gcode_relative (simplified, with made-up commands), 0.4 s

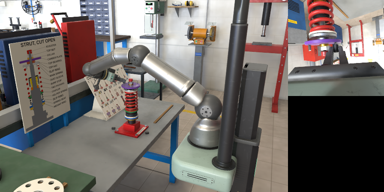R 602 -220 1046, -46 -78 -42, 86 -51 0, 14. Base. Camera -179 1057 1483, 42 -84 -34, -89 -45 -1

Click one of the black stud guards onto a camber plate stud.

G91 G1 X-1.1 Y-1.1 Z-9.3 A0.0 B0.0 C0.0 S0.0
